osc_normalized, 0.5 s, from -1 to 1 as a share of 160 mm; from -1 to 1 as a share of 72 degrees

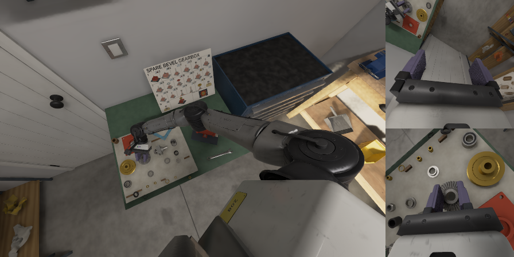R 487 66 890, -44 60 -67, 81 59 0, 31. L 486 395 1432, 0 0 -100, 0 100 0, 94. Base. Head -47 68. Camera 198 -42 1626, 25 -28 -93, -74 -68 0

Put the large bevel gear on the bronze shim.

[-0.140, -0.420, 0.438, 0.005, 0.002, 0.017, 0.54, 0.000, 0.000, 0.000, 0.000, 0.000, 0.000, -1.00, 0.000, 0.000, 0.000, 0.000, 0.000]
